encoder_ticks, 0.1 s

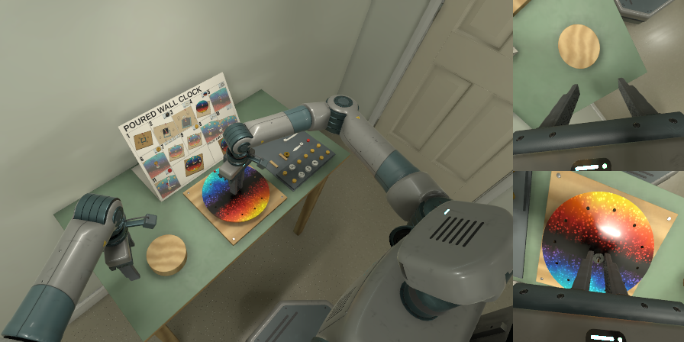R joints 83 30 -86 101 -96 92 -118, 600 -116 51, -1 0 -100, -15 99 0, 21. L joints 106 49 -102 106 -80 87 -60, 586 286 155, 0 0 -100, -90 44 0, 80. Torso joints 649. Base. Camera 198 318 980, 35 -47 -81, -73 -68 8
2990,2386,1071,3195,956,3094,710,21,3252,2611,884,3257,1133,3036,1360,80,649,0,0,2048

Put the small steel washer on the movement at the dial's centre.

2984,2386,1068,3193,949,3088,709,10,3252,2611,884,3257,1133,3036,1360,80,649,0,0,2048
